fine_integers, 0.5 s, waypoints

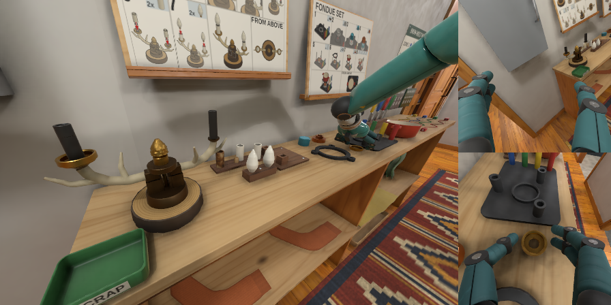R 435 -776 847, -1 -77 -64, -98 -11 15, 52, tips 0 -35 145, 12 34 146, -12 34 146. L 169 443 1155, 88 -43 -20, -47 -78 -41, 126, tips 0 75 145, 12 -74 147, -12 -74 147. Base. Head -29 25. Camera 188 -45 1070, 79 -45 -42, -49 -87 0
43452,-77568,84745,18202,-15193,6958,5235,0,-3527,14515,1151,3418,14627,-1151,3418,14629,16895,44276,115534,21918,-10368,19737,12610,0,7511,14546,1151,-7409,14653,-1151,-7409,14653,0,0,0,-5128,4311

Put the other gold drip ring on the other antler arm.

43458,-77586,83706,18203,-15191,6957,5267,0,-3569,14519,1151,3445,14617,-1152,3446,14619,16895,44278,115534,21918,-10368,19738,12610,0,7511,14546,1151,-7409,14653,-1151,-7409,14653,0,-17,0,-5127,4311
